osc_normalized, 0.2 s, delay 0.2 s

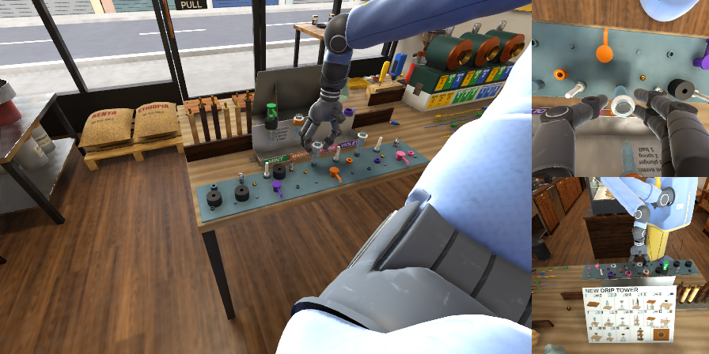R 489 -697 893, 3 5 -100, 42 91 5, 40, tips 0 -32 177, 15 31 178, -15 31 178. Base. Camera 113 -68 1374, 54 -52 -66, -70 -71 0

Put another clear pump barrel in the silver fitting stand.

[0.000, 0.002, 0.002, 0.000, 0.000, 0.000, 0.47, 0.000, 0.000, 0.000, 0.000, 0.000, 0.000, 0.000, 0.000, 0.000, 0.000, 0.000, 0.000]
